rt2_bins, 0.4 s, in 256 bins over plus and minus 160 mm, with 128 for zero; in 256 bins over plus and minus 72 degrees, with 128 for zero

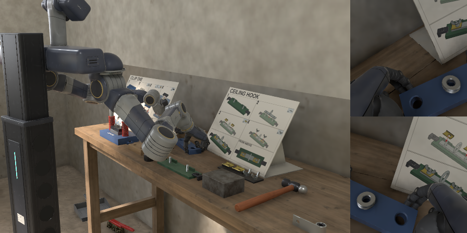R 463 -309 19, 15 27 -95, 87 -49 -1, 54, tips 15 12 125, 24 81 126, 7 82 126, -10 40 66, -21 39 60. L 543 -169 18, -15 -27 -95, -87 49 0, 54, tips 15 -12 124, 24 -81 125, 6 -81 126, -10 -40 66, -21 -39 60. Base. Camera -814 -1274 526, 75 63 -22, 64 -77 0

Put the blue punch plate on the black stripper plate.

0 128 128 128 128 128 128 161 130 153 122 127 116 126 127 115 125 128 128 125 128 129 125 128 128 128 128 128 128 161 130 103 122 126 142 126 128 141 124 128 128 125 129 128 125 128 128 128
